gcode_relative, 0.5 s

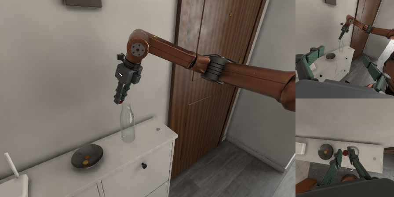R 642 -493 268, 39 -17 -90, -41 -91 0, 22. L 589 71 438, -2 -96 -26, -98 7 -17, 138. Camera 413 71 574, 15 -88 -46, -98 -17 0

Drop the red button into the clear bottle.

T1 G91 G1 X-10.9 Y-15.0 Z-13.4 A0.0 B0.0 C0.0 S16.6
